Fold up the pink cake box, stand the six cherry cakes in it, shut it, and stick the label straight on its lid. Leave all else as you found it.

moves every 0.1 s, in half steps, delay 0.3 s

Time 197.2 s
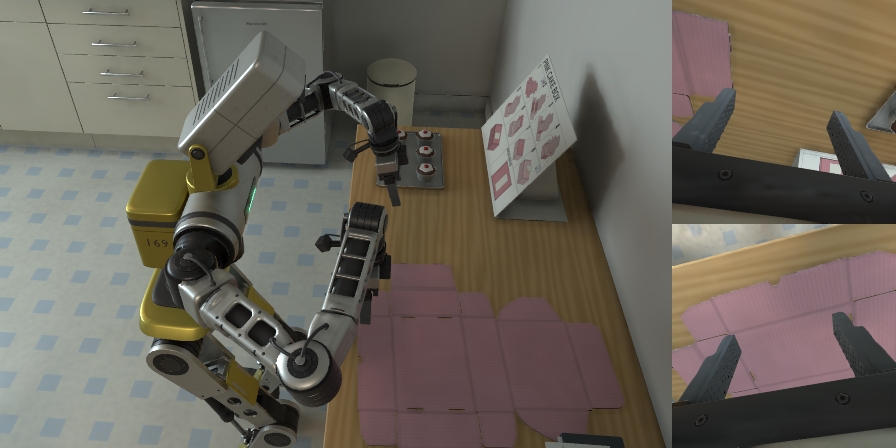C543 R517745448502600497507503600084e489708385 L538748538524597498507500600084e497717602

R573530429492498494487 L550528451500498503487
R573530429492498494500 L552528453e532500446
R573532429493498492487 L549530453500498500487
R575534430495498494500 L549528453500496500500
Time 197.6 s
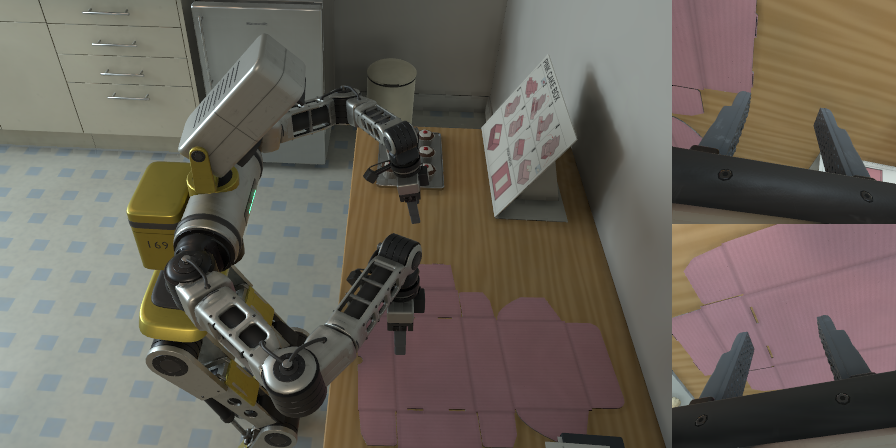C543 R533753432506599492507508599059e485708381 L549755527522598498506500600059e506721591

R575534430493498495487 L549530450500498503487
R576532432492498494500 L550530451500498503500
R575532430492498494489 L550530451498498501489
R573532432493498492500 L550528451500498500500
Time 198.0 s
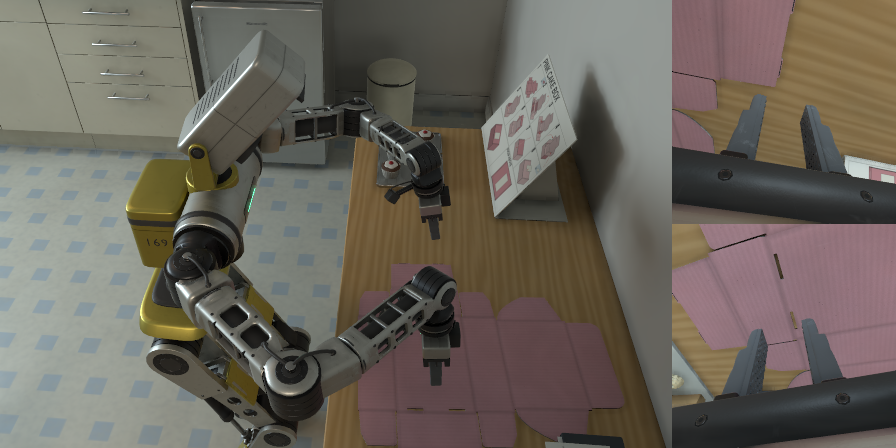C543 R549759416510599487506512599033e485709381 L560761517521598499504500600033e513722578

R573536434493500492492 L549532453500498500492
R562546444495500494500 L540542460498498501500
R547558459495498497500 L530556471
R527566479 L518566484500500500500
